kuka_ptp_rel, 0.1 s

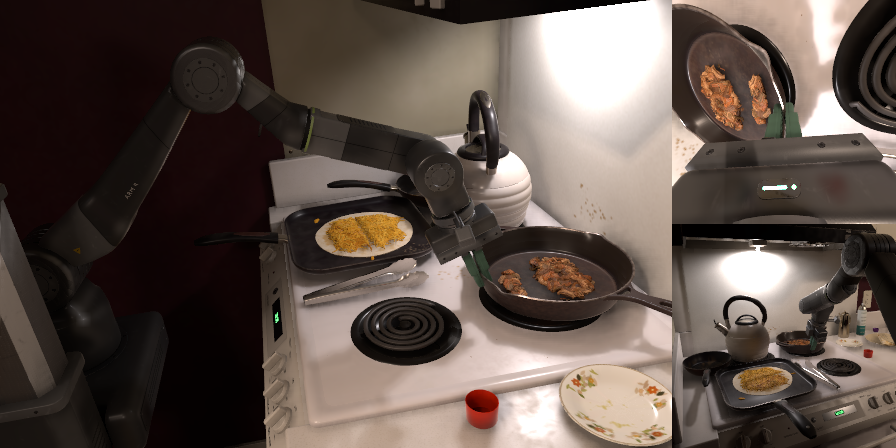R joints 93 56 54 0 49 -91, -40 -728 48, -1 -36 -93, 4 93 -36, 4. Torso joints 489. Camera -803 -416 557, 90 -8 -43, -14 -98 -10

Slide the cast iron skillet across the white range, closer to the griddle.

PTP_REL {A1 0.13, A2 -0.95, A3 1.67, A4 0.08, A5 -0.74, A6 -0.19}
GRIP(0.5)
